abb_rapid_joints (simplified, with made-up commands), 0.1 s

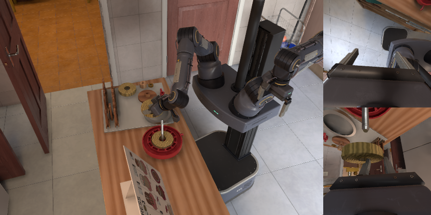R joints -38 61 1 68 -61 89 -57, 551 -24 248, 32 -67 -67, 90 43 0, 39. L joints -4 -33 -9 110 -25 100 -9, 180 360 404, 0 0 -100, 0 -100 0, 110. Torso joints 530. Base. Camera 1014 874 1233, -37 -62 -69, -85 52 0
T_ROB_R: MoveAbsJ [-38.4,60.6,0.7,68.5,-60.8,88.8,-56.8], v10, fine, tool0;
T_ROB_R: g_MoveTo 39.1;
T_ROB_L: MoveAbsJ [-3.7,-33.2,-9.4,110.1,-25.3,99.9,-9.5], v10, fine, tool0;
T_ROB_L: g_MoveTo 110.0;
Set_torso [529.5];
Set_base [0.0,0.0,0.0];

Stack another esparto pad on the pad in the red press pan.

T_ROB_R: MoveAbsJ [-42.2,65.6,1.5,58.9,-59.1,94.3,-58.8], v400, fine, tool0;
T_ROB_R: g_MoveTo 0.0;
Set_base [-0.2,-0.1,0.0];
